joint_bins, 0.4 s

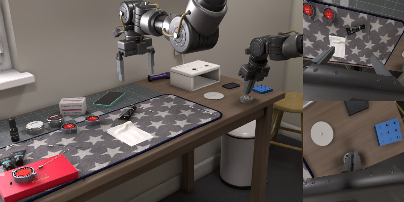R joints 2 -1 -8 81 15 -63 5, 485 -241 39, 34 -6 -94, -19 -98 0, 5. L joints 30 -2 -5 70 2 -100 3, 595 218 182, 0 0 -100, 0 -100 0, 110. Torso joints 945. Camera -391 874 546, 75 -55 -37, -60 -80 -4

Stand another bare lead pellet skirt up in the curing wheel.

128 128 127 128 129 128 128 13 128 128 128 128 128 128 128 255 128
